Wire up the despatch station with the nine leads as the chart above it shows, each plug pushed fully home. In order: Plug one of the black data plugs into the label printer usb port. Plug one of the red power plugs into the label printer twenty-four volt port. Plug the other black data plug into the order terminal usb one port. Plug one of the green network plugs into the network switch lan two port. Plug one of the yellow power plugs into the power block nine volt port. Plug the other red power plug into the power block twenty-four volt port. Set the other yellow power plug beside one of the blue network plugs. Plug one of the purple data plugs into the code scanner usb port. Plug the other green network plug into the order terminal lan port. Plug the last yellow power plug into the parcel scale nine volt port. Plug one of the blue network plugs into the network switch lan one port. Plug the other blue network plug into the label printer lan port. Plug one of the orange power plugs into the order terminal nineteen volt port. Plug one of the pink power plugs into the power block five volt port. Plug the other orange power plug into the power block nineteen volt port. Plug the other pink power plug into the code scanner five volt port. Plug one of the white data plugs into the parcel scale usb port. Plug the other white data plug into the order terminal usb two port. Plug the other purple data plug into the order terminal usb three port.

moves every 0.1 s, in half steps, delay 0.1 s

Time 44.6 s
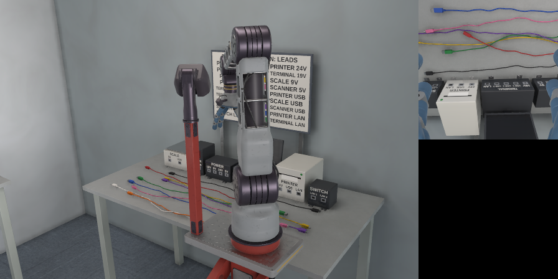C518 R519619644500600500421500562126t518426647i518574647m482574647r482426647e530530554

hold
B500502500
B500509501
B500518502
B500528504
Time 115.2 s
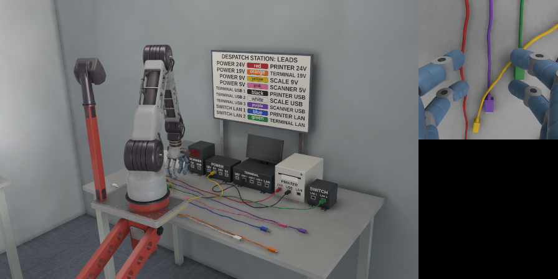C518 R453699723501600500437500422044t519470647i518530647m482530647r482470647e444551683

hold
R490500510500506500500
R479500522500512500500
R465500539499520502500
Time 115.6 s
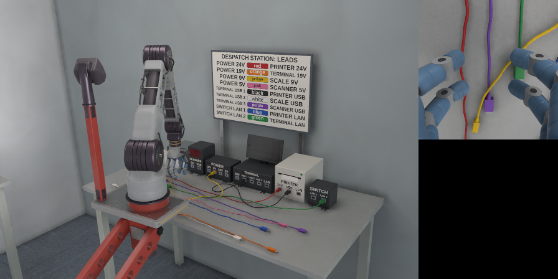C518 R452699724501600500435500424044t519470647i518530647m482530647r482470647e443552684

R458500549500526503500
R462500544502524501500
R472498529500518500500
R485500514
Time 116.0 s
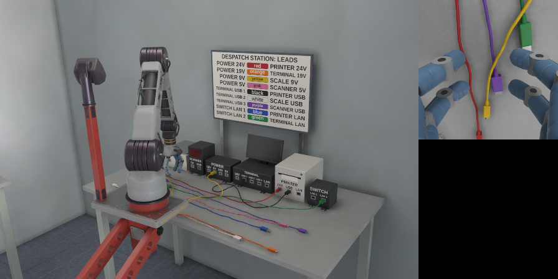C518 R444699733500600500423500436044t519470647i518530647m482530647r482470647e439554687

R495500507
hold
hold
R493500517
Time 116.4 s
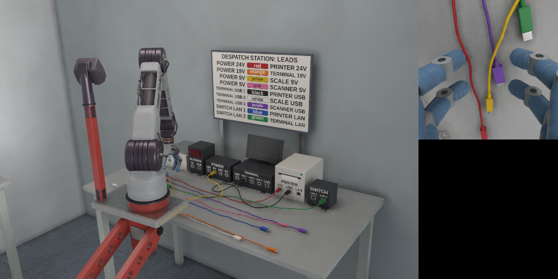C518 R443699734500600500422500437044t519470647i518530647m482530647r482470647e438555687

R482502536502496501500
R467502567500492500500
R459500586501490498500
R463502577501492498500
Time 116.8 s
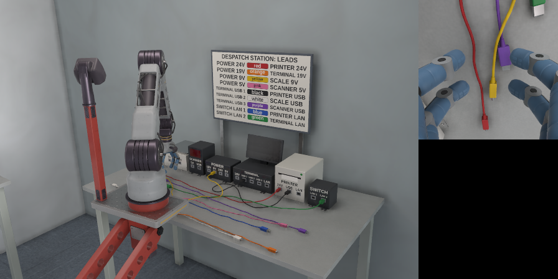C518 R437700747500600500425500434044t519470647i518530647m482530647r482470647e435559693

R476500552
R489500526502498501500
R496500509
hold
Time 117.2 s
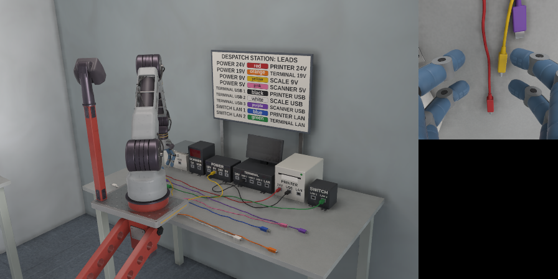C518 R434700754500600501426500432044t519470647i518530647m482530647r482470647e433562696

hold
R490504510t500505500i500496500m500496500r500504500
R476512524500498500500t500508500i500492500m500493500r500507500
R457522543m500490500r500510500
R446530555500498500500t500506500i500494500m500495500r500505500
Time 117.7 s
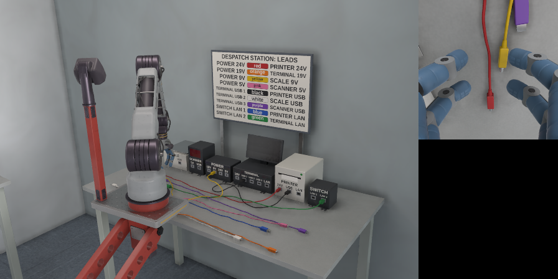C518 R430701758500600501427500432033t519476647i518525647m482525647r482475647e430566699

R453540550500498500500t500505500i500495500m500495500r500505500
R468544531t500507498i500491498m500492498r500508498
R485540514t500502500i500498500m500499500r500502500
R497530505m500500501
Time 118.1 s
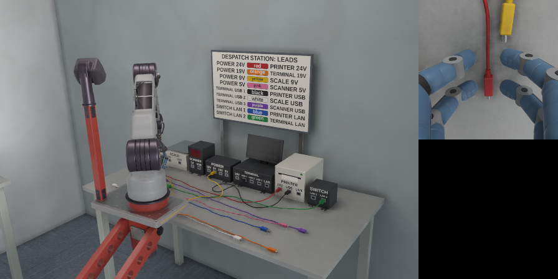C518 R422709766500600500428500431018t519483646i518517646m482517646r482483646e426575706

R500516500m500502501
Rt500499500i500501500
hold
hold
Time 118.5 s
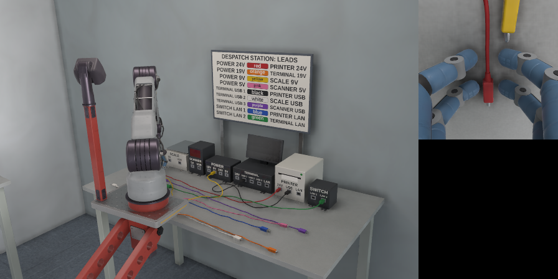C518 R422712767500600500428500431020t519482647i518518646m482518647r482482647e426576707

Rt500504500i500497500m500497500r500504500
R500504500t500505500i500495500m500495500r500505500
Rt500505500r500505500
Rt500505500i500495500m500495500r500505500
R501504498t500505500i500495500m500495500r500505500
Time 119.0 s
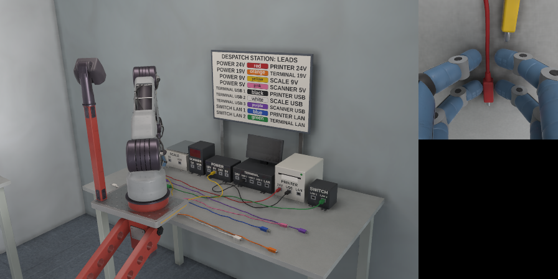C518 R422712767500600501428500431010t519487647i518513646m482514647r482487647e426576707

Rt500505500i500495500m500495500r500505500
Rt500505500i500495500m500500499r500500499
Rt500505500i500495500m500500499r500500499
Rt500501499i500499499m500497499r500503499
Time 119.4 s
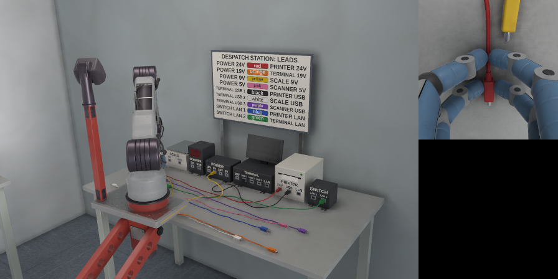C518 R422712767500600501428500431000t519493647i518508647m482513647r482487647e426576706

Rt500508496i500488494m500485495r500515495
Rt500516491i500477487m500474488r500527488
Rt500521487i500470481m500467481r500533481
hold
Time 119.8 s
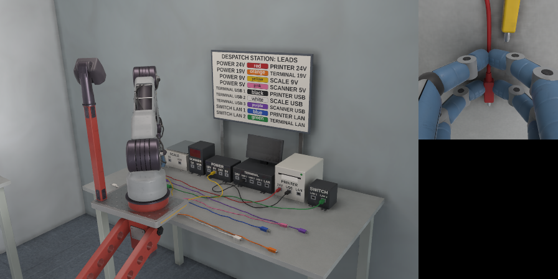C518 R422712767500600501428500431000t519496645i518506645m482511646r482489646e426576707

R501494498t500519489
R501478498
R504452498500502500500
R510428492500506500500
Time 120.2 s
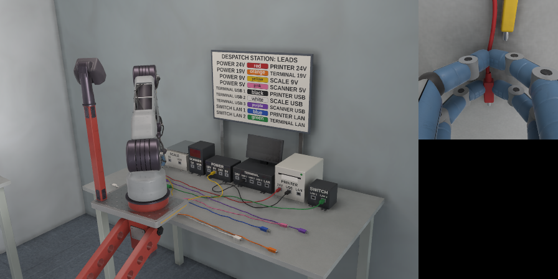C518 R422707766500600501427500431000t519496645i518506645m482511646r482489646e426573704

R536428474498520499500
R570452449498540499500
R594478432500554500500
R605488424500558500500
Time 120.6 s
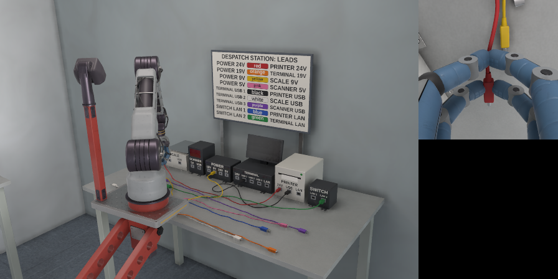C518 R435697757500600501412500452000t519496645i518506645m482511646r482489646e433562695

R606492423500560500500
R606492423500560500500
R604492422498560499500
R607492421498562499500
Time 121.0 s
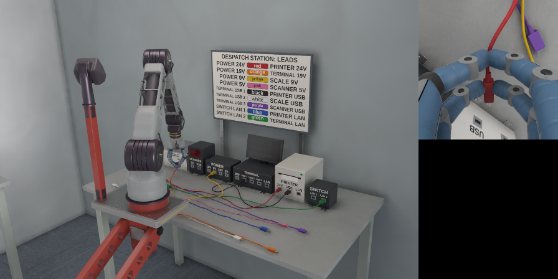C518 R457695740500600501400500494000t519496645i518506645m482511646r482489646e446555687

R606494423500562500500
R606494423500560500500
R605494424498560499500
R606498425498560499500
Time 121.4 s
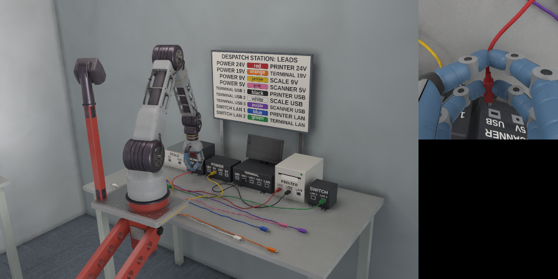C518 R479694724500600501408499538000t519496645i518506645m482511646r482489646e458551677

R593514448498548499500
R573540480498530499500
R547552509498516499500
R529546518
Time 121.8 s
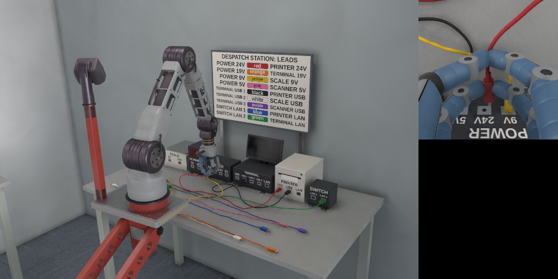C518 R495700718500600500420500560000t519496645i518506645m482511646r482489646e470555678

R514528515
R504512508
R500502503
hold
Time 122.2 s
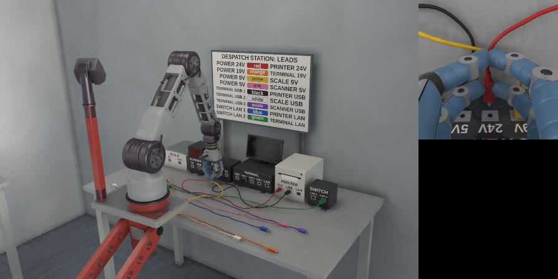C518 R497704720500600500421500561000t519496645i518506645m482511646r482489646e472559681

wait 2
R504500508
R511500515500502500500
R512500518
R511500515
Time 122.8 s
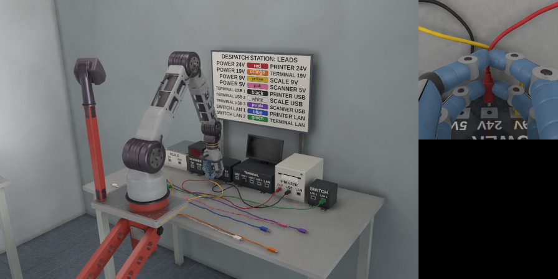C518 R498704722500600500421500561000t519496645i518506645m482511646r482489646e472560682

R511500515
R512500514
R511500515
R513500516
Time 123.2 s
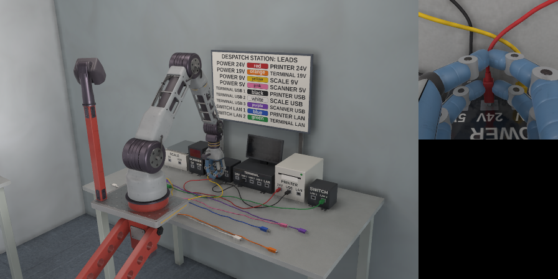C518 R500704724500600500421500561000t519496645i518506645m482511646r482489646e473561683

hold
R509498511
hold
hold
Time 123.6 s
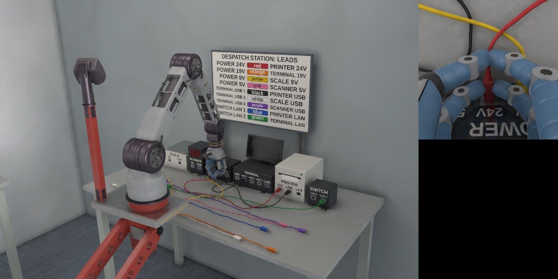C518 R501704725500600500421500561000t519496645i518506645m482511646r482489646e473561683

R504500505t499518489i500472482m500469482r500531482
R502500504t499512493i500480489m500476488r500524488
Rt500498499i500497497m500492496r500508496
R502500501t500489501i500509501m500504500r500496500
Rt500489501i500512501m500506500r500494500
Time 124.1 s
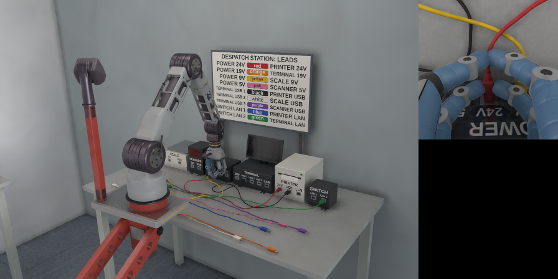C518 R501704725500600500421500561000t518493645i518506645m482512646r482488646e473561683

Ri500512502r500494500
Rt500497501i500505501r500497501
Rm500501500r500499500
R500498500t500497500i500502500m500502500r500498500
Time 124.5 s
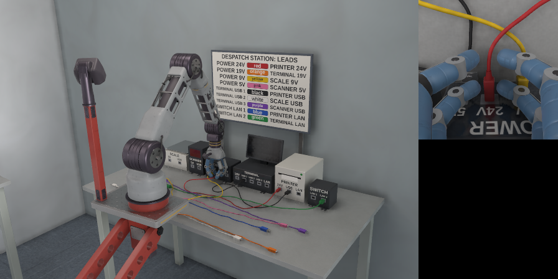C518 R501704726500600500421500562018t518484647i518517647m482517646r482483647e473561683

R497486498t500494500i500505500m500505500r500495500
R491470491t500491500i500508500m500509500r500491500
R474452472500498500500t500490500i500510500m500511500r500489500
R457446457500492500500t500492500i500508500
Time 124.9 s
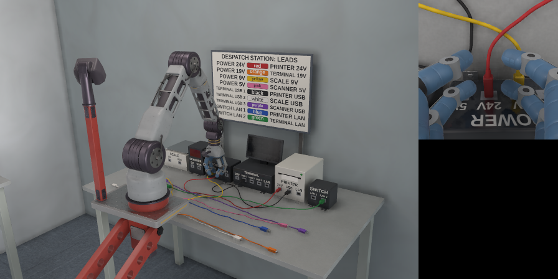C518 R499698723500600500421500561034t518474647i518525647m482525646r482475647e470556679

R439460469500472500500
R430482495500452500500
R428496513500442500500
R430498519500442500500
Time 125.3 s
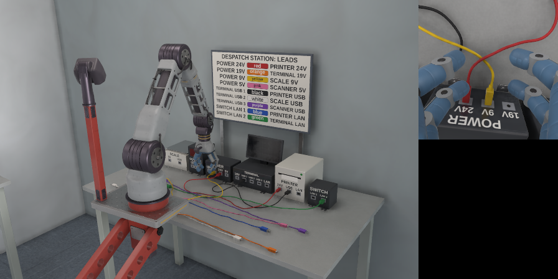C518 R485692720501600501406500535044t518470647i518529647m482530646r482470647e461550675

R431500522499440502500
R432500521499440502500
R432502521500440500500
R429502521502442501500
